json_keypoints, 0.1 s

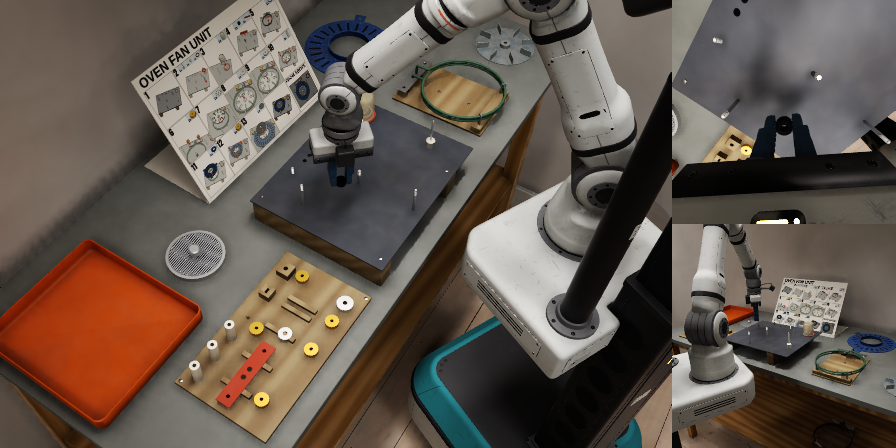R 375 342 141, 0 1 -100, -34 -94 0, 19. Base. Camera -402 826 1170, 52 -32 -79, -52 -85 0
{"arm": {"points": [375.3, 341.1, 261.0, 381.5, 360.0, 141.1, 368.5, 323.5, 140.9]}, "base": [0.0, 0.0, 0.000]}

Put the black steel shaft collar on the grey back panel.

{"arm": {"points": [394.7, 297.3, 264.8, 398.0, 306.6, 144.8, 391.3, 287.7, 144.8]}, "base": [-0.1, 0.0, 0.001]}
